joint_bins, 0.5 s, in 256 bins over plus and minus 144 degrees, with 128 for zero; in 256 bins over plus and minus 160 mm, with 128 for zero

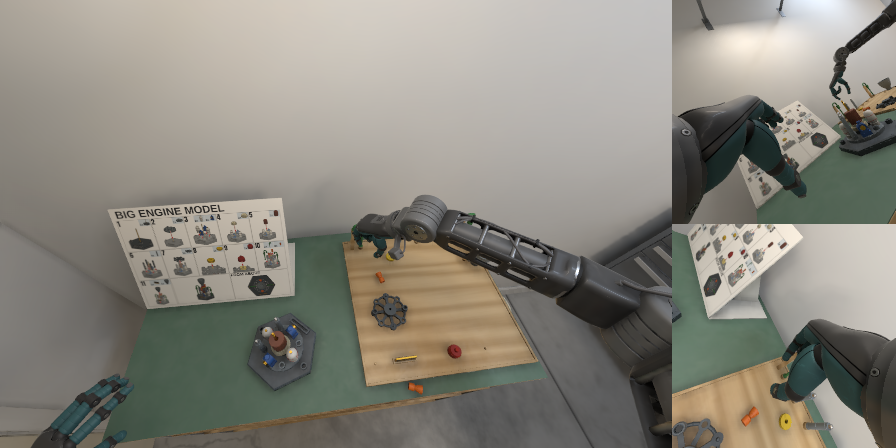R joints 72 47 -80 96 70 -51 11, 597 -141 147, 0 0 -100, 77 64 0, 27, tips 15 18 124, 15 76 125, 7 43 74, -10 40 66. L joints 93 132 -137 126 11 40 38, 299 376 150, 64 -42 -64, -55 34 -76, 96, tips 15 12 123, 21 -106 124, 4 -106 125, -13 -107 122. Torso joints 503. Base. Camera 235 -9 721, 62 -8 -78, -12 -99 0

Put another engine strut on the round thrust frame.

127 128 131 111 141 129 106 72 128 128 128 128 128 128 128 128 128 128 128 128 128 128 128 128 128 128 128 255 128 128 128 128 128 128 128 128 128 128 128 128 127 128 128 128
